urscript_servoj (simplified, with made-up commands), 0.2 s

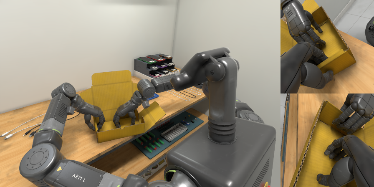R joints 118 32 -100 104 90 -50 18, 519 -4 839, -2 -2 -100, 53 85 -2, 47, tips 15 16 125, 21 79 126, 4 78 125, -13 79 122, -27 82 109. L joints 100 30 -71 66 116 -94 -70, 574 130 858, -1 0 -100, 35 94 0, 4, tips 16 -40 122, 21 -58 125, 4 -59 124, -12 -65 121, -27 -86 110. Torso joints 134. Base. Camera -29 392 1384, 66 -59 -47, -66 -75 3
right: servoj([2.0539, 0.5500, -1.7443, 1.8225, 1.5783, -0.8706, 0.3123])
right: rq_move(130)
right: set_thumb([0.015, 0.016, 0.125])
right: set_index([0.021, 0.079, 0.126])
right: set_middle([0.004, 0.078, 0.125])
right: set_ring([-0.013, 0.079, 0.122])
right: set_little([-0.027, 0.082, 0.109])
left: servoj([1.7487, 0.5267, -1.2406, 1.1606, 2.0248, -1.6340, -1.2256])
left: rq_move(246)
left: set_thumb([0.016, -0.040, 0.122])
left: set_index([0.021, -0.058, 0.125])
left: set_middle([0.004, -0.059, 0.124])
left: set_ring([-0.012, -0.065, 0.121])
left: set_little([-0.027, -0.086, 0.110])
set_torso([0.134])
set_base([0.000, 0.000, 0.0000])

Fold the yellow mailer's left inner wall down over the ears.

right: servoj([2.1246, 0.5480, -1.7021, 1.8177, 1.6641, -0.9408, 0.2962])
right: rq_move(116)
right: set_thumb([0.015, 0.013, 0.124])
right: set_index([0.021, 0.081, 0.125])
right: set_middle([0.004, 0.080, 0.125])
right: set_ring([-0.013, 0.081, 0.122])
left: servoj([1.7498, 0.5289, -1.2400, 1.1693, 2.0248, -1.6320, -1.2206])
left: rq_move(255)
left: set_thumb([0.019, -0.067, 0.108])
left: set_index([0.020, -0.043, 0.118])
left: set_middle([0.005, -0.050, 0.120])
left: set_ring([-0.012, -0.063, 0.120])
left: set_little([-0.028, -0.089, 0.109])
set_base([0.000, 0.000, -0.0004])
